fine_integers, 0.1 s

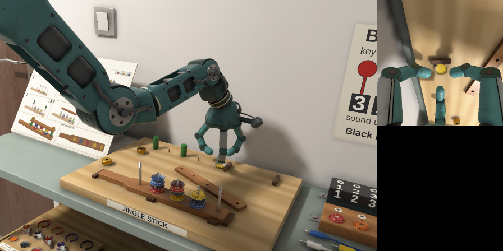R 608 -145 50, 0 0 -100, -86 52 0, 41, tips 0 -28 136, 25 15 137, -25 15 137. Base. Camera -133 -460 414, 82 46 -33, 50 -86 5
60763,-14459,5045,-15419,27337,-7,4139,0,-2842,13639,2527,1459,13673,-2545,1470,13660,0,0,0

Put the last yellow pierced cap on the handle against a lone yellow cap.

60687,-14386,3848,-15416,27341,-2,4176,0,-2802,13659,2526,1443,13681,-2610,1476,13659,-1,0,4
